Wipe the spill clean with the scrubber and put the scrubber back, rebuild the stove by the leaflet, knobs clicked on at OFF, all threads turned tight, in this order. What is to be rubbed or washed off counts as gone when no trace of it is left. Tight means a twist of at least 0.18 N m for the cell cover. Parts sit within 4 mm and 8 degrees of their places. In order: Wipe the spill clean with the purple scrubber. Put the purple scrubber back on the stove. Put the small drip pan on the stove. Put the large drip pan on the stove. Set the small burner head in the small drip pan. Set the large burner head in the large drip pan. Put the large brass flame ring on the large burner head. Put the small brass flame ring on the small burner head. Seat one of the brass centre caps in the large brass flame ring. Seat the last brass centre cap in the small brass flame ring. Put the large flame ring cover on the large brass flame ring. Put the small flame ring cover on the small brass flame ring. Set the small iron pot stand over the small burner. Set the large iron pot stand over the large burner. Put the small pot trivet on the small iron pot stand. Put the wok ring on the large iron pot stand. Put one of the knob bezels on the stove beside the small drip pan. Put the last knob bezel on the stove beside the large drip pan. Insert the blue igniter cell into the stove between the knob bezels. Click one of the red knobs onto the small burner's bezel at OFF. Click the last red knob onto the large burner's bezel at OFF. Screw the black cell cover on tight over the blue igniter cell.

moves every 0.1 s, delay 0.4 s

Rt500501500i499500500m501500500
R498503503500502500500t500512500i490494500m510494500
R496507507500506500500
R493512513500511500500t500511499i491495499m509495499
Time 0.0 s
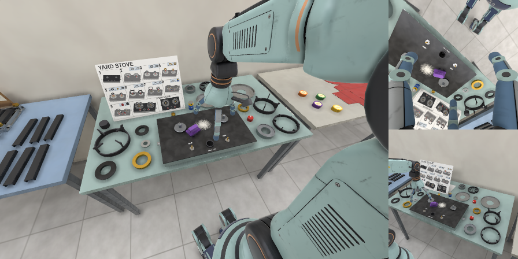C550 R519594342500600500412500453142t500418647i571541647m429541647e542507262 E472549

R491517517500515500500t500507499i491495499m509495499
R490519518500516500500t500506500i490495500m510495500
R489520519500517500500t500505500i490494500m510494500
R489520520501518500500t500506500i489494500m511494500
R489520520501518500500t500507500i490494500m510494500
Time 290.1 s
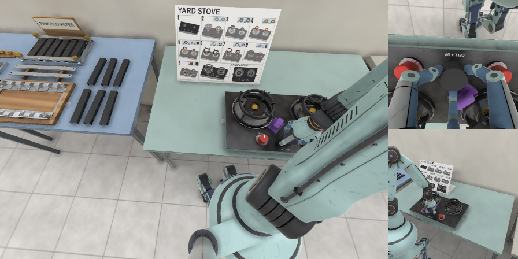C566 R602645304500600501414499551046t500470646i527516646m473516646e565508280 E483566

hold
hold
hold
hold
hold
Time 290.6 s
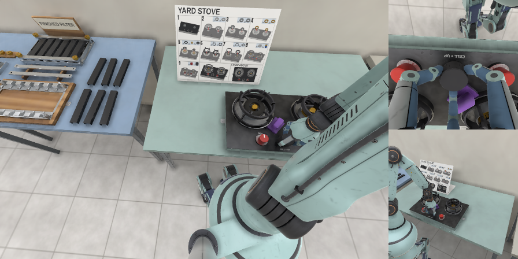C566 R602647304500600501414499551046t500470646i527516646m473516646e566508281 E483566

R500500501t500524489i466483481m533483481
R500501501t500526488i465482480m534482480
Ri464482479m535482479
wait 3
R500502501
hold
R500501501
hold
R500501501500510500500
R500501501500532500500
R500501501500548500500
R500501501500554500500
R501501501500555500500
R501501501500555501500
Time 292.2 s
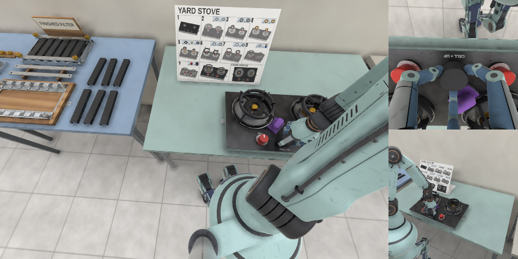C566 R602647304500600501417499556045t500471645i527515646m473516645e566508281 E483566

R501501501500554501500
R501501501500554500500
R501501502500555500500i463484479
R501501502500555500500
R502501501500555500500
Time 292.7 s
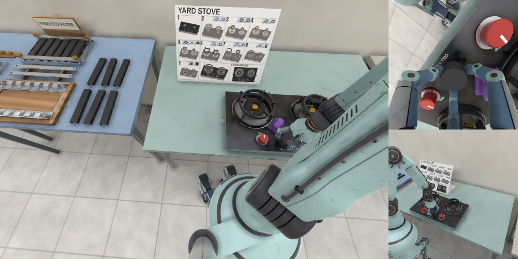C566 R602647304499600501500499600045t500470645i528515646m474516645e566508281 E483566

R502501501500554500500
R502501501500554500500
R502501501500555500500
R502501501500555500500
R502501501500555500500
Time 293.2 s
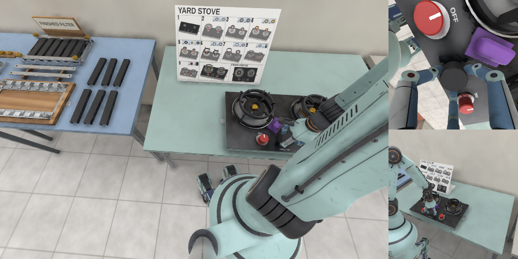C566 R602647304499600501585500552045t500470645i528515646m473516645e566508282 E483566

R502501500500555500500
R502501500500555500500
R502501500500556500500
R502501500500556501500
R502501500500545501500
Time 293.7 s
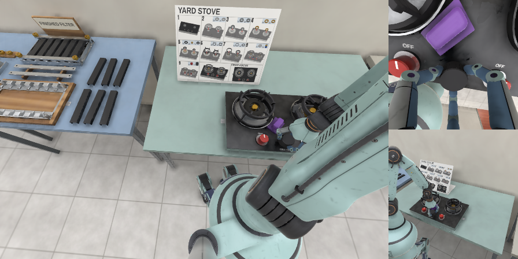C566 R602647304500600501589501455045t500470645i527516645m473515645e566508282 E483566

R501501499500523500500
R501501499
hold
hold
R501499499t500515494i479490491m521490491
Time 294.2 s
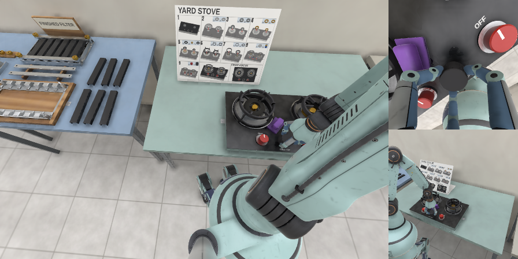C566 R602647304499600501513501401045t500470645i527516645m472515645e566509282 E483566

R500498498t500501500i498499500m502499500
Rt500498500i501501500m499501500
R500499499500497500500t500497500i502502500m498502500
R500499499500478500500
R500499500499457500500i501501500
R500500500499448499500
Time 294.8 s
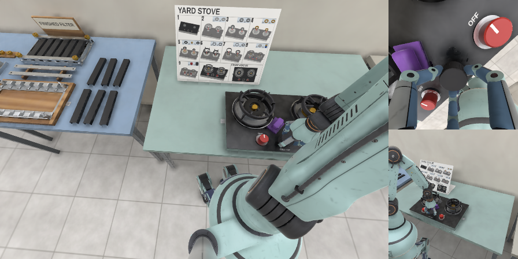C566 R602647304500600501508501400048t500468646i528516646m471515646e566508281 E483566

R500500500500446500500t500501500
R500500500500445500500
R501500500500447500500
R500500500500446500500
R500500500500447501500t500501499
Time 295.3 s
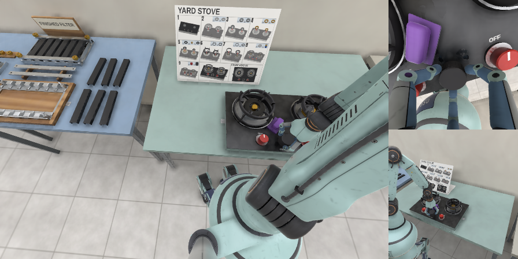C566 R602647304500600500566500425053t500466646i529518646m470517646e566508281 E483566

R500500500500446501500
R500500500500446500500
R500500500500446500500t500501500
R500500500500446500500
R501500500500447500500
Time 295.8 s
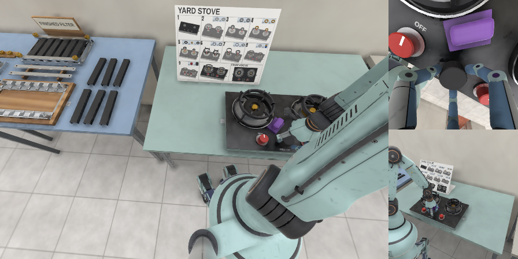C566 R602647304500600500599500517053t500466646i529518646m470517646e566508281 E483566

R500500500500447500500
R500500500500445500500
R500500500500446500500
R500500500500446500500
R500500500500446500500
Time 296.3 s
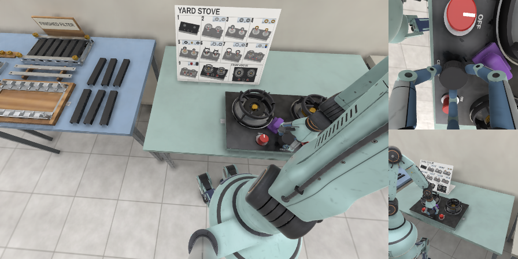C566 R602647304500600500537500593053t500466646i530518646m470517646e566508281 E483566

R500500500500446500500
R500500500500446500500
R500500500500445500500
R500500500500446500500
R500500500500446500500
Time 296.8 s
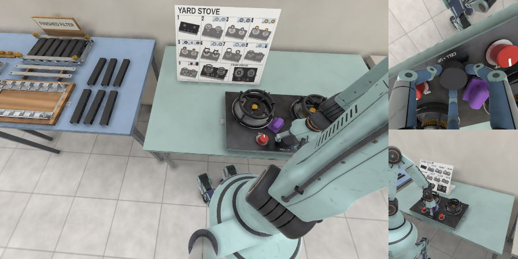C566 R602647304500600500440500580052t500467646i530518646m470517646e566508281 E483566

R500500500500450500500
R500500500500469500500
R500500500500489500500
hold
hold
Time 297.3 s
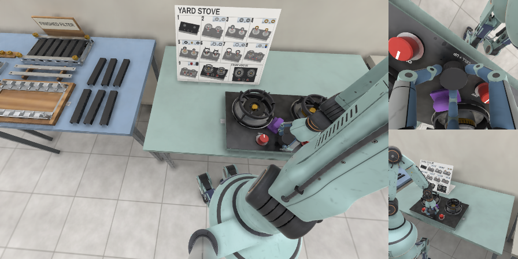C566 R602647304500600500400500491052t500467646i530518646m470517646e566508281 E483566

Rt500503501i497498501m503499501
hold
Rt500498501i497498501
R500501499t500504499i494496498m506497498
R500502500t500517494i480488491m520488491
R500502500t500528488i468481481m533481482
Rt500529486i465479478m535480479
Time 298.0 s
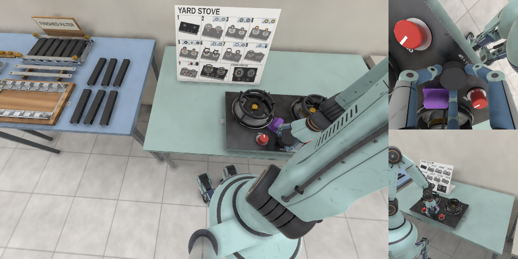C566 R602647304500600500404500473050t500468647i528517647m471517647e566508281 E483566

hold
R500501500
Ri467480479
hold
R500502500
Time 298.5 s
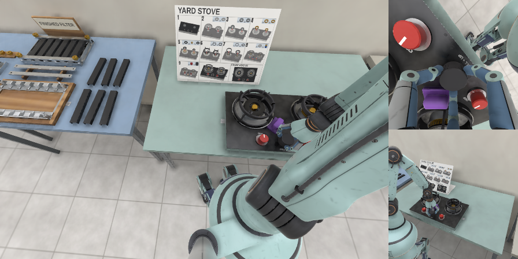C566 R602647304500600500404500473046t500470646i526516646m473516646e566508281 E483566

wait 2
R500501500500504500500
R499501500500523500500
R500502500500543500500
R500501500499552500500
R500501500499554500500i466481479m534478479
R500502500500555500500
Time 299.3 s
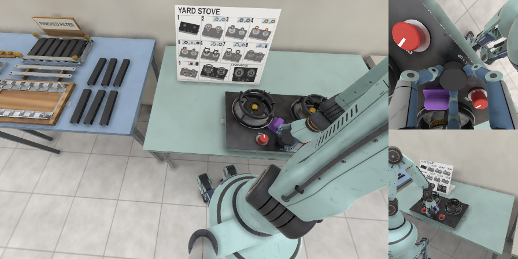C566 R602647304500600500402500479045t500470645i526515646m473517646e566508282 E483566

R500501500500555499500
R500501501500555500500
R501501501500555500500
R501501500500555500500
R501502500500554500500
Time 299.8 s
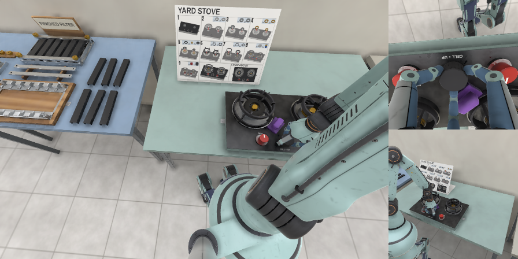C566 R602647304500600500428500570045t500470645i526516646m473517645e566508282 E483566

R501501500500554500500
R501501500500554500500i465482479
R501502500500554500500
R501502500500555500500
R502501500500553500500
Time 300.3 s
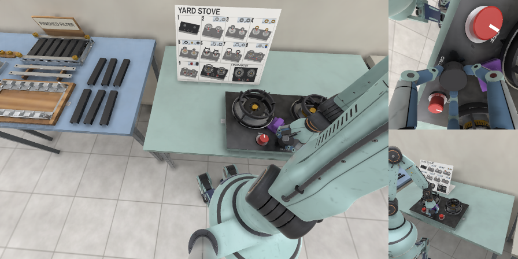C566 R602647304500600500523500597045t500470645i526515646m473517645e566508282 E483566

R502501499500554500500
R501501499500554500500
R501501499500554500500
R501501499500554500500
R501501499500555500500
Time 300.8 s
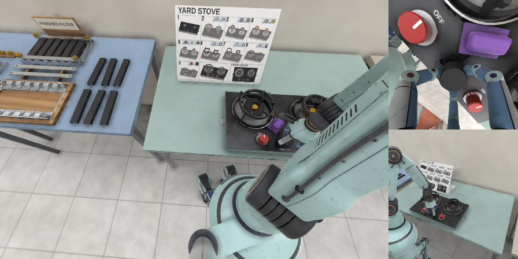C566 R602647304500600500595500531045t500470645i526515646m473516645e566508282 E483566

R501501499500553500500
R500501499500554500500i465483480m533478480
R500501499500554500500
R500501499500550500500
R500501499500531500500
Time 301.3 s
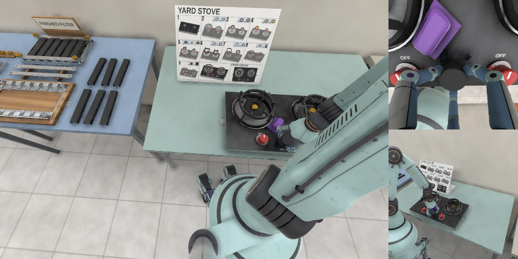C566 R602648304500600500576500435045t500469645i526515646m473516645e566509282 E483566

R500501499500512500500
hold
hold
R499500499t500522491i473487486m527483486
R499499499t500508498i490495497m510494497
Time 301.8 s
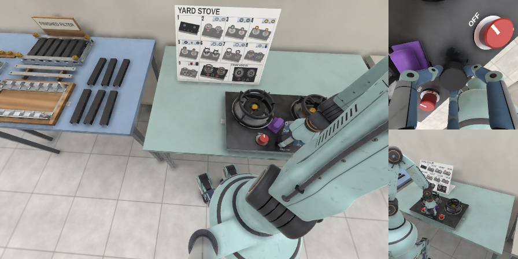C566 R602648304500600500507500400045t500469645i526516646m473516645e566509282 E483566

Rt500499500i501500500m499500500
R499499499500496500500t500497500i502501500m497501500
R500500500500477500500m498501500
R500500500500457500500i500501500
R500500500500448500500
R500500500500447500500
R500500500500447500500
